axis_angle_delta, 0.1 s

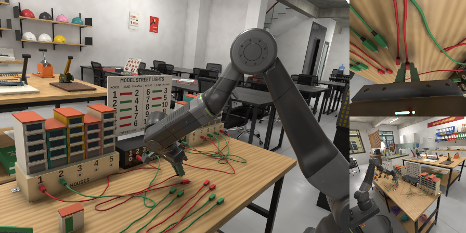R 577 48 38, -7 -50 -87, 99 -13 0, 12. Base. Camera 50 663 466, 66 -71 -26, -71 -70 8

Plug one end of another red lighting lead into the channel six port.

position: 0.7 -0.6 3.2; rotation: 0.00 0.00 1.00 13.5; gripper: 0.0
base: 0.0 0.0 0.0
